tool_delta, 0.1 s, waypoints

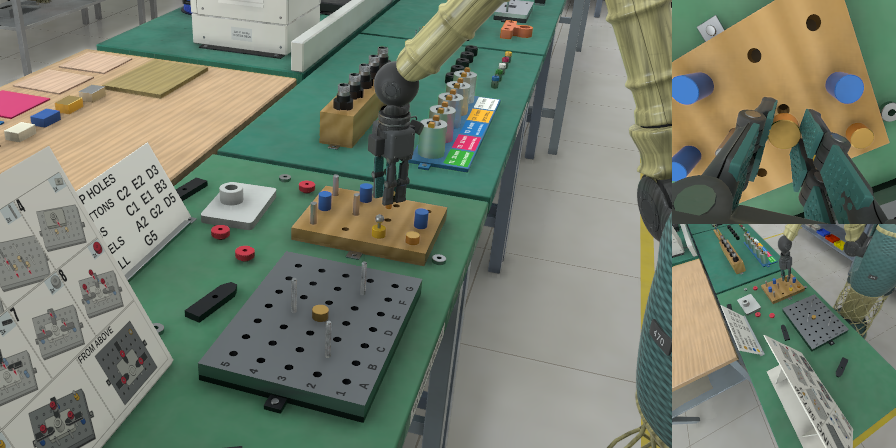R 133 718 1453, 0 100 0, 46 -1 -89, 25. Base. Camera 815, 1 48 88, 100 -3 0

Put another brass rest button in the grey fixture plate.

R491511468500500501494 B500500500
